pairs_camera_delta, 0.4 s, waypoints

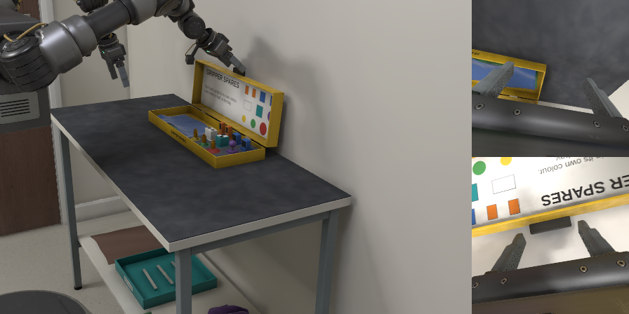R -4 -299 1874, 63 50 59, -50 -32 81, 84. L -397 -266 1965, 20 86 48, -50 -33 80, 110. Base. Camera 1436, 2 -93 -36

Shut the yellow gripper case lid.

R: position x=+13 y=+10 z=+12 rotation rx=+0.1 ry=+0.0 rz=+0.0 | L: position x=+0 y=+0 z=+0 | base forward=+0 left=+0 turn_left=+0.0
